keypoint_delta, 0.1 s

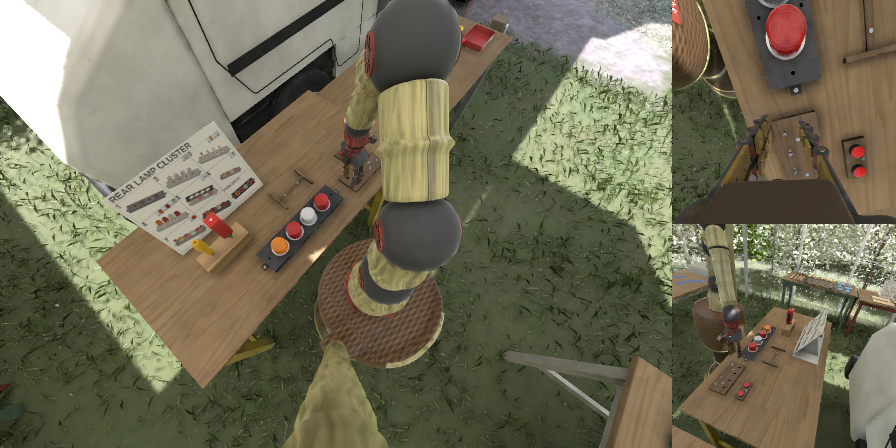R 62 804 541, -1 100 -1, -63 0 78, 42. Base. Camera 897, 0 92 39, 100 0 0

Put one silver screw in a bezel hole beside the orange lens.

R520519518486500520517500482 B500500500
